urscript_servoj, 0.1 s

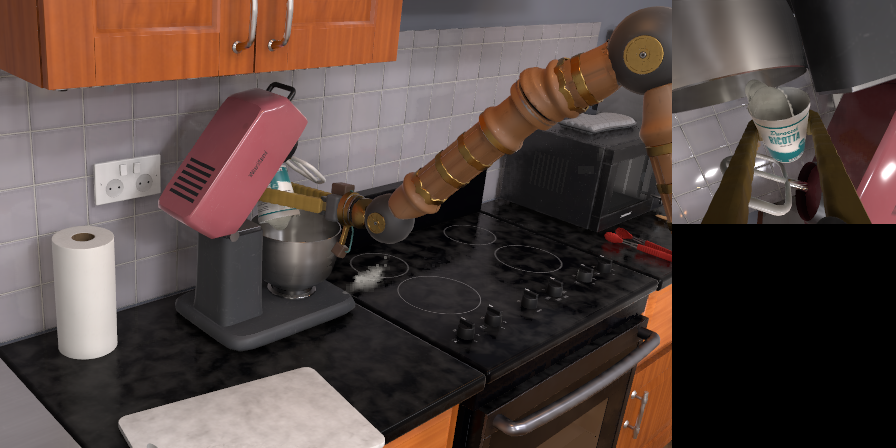R joints -13 22 116 5 -43 6, 1027 206 268, 98 16 -8, -14 98 15, 87. Camera -184 1186 806, 66 -66 -36, -68 -73 8
servoj([-0.2197, 0.3825, 2.0253, 0.0874, -0.7571, 0.0975])
rq_move(97)

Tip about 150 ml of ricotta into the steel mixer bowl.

servoj([-0.1975, 0.3918, 2.0883, 0.0458, -0.8307, 0.1268])
rq_move(116)
